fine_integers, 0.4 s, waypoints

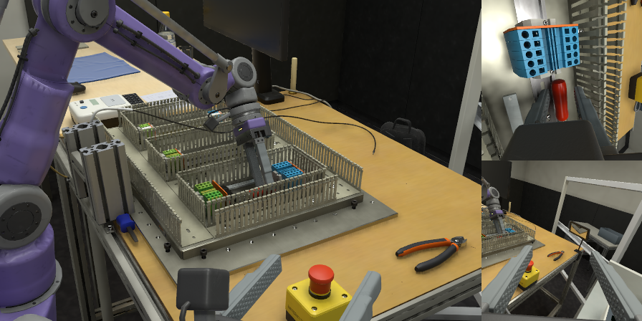R 487 -64 297, 23 97 -7, 96 -22 17, 80. L 310 504 48, 39 -40 -83, 58 -60 56, 34. Camera 520 -428 593, -24 86 -45, 96 27 0
48693,-6406,29705,-13649,-12798,-14596,8000,30966,50368,4789,23862,9663,2996,3392

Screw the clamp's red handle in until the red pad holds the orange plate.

48651,-6271,29737,-13656,-12811,-14594,8000,30800,50550,4578,23901,9697,2946,2612
